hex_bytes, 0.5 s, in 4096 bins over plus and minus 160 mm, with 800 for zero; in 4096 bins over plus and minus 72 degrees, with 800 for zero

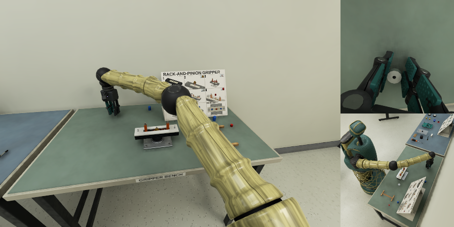R -363 447 749, 0 100 1, -96 0 28, 27. Head -14 32. Camera 486, 0 53 85, 100 0 0

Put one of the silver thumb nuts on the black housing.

7FB80078C800800800FED800800
